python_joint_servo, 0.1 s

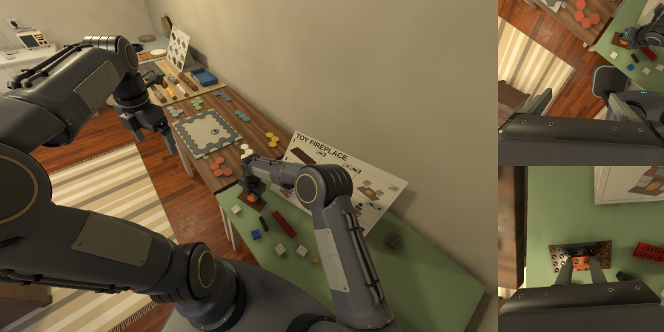R joints -41 81 5 60 -24 56 71, 446 208 32, 0 0 -100, -21 -98 0, 30. L joints 25 -10 -1 91 -18 90 -28, 285 438 402, 0 0 -100, 0 -100 0, 110. Torso joints 554. Base. Camera 42 35 763, 59 27 -76, 42 -91 0
right.servo_j([-0.723, 1.408, 0.081, 1.046, -0.415, 0.973, 1.236])
right.gripper.move(0.030)
left.servo_j([0.439, -0.174, -0.017, 1.585, -0.316, 1.571, -0.482])
left.gripper.move(0.110)
torso.move(0.554)
base.move(0.000, 0.000, 0.000)

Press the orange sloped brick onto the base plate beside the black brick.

right.servo_j([-0.718, 1.419, 0.086, 1.042, -0.425, 0.968, 1.240])
right.gripper.move(0.000)
base.move(0.000, 0.000, 0.001)
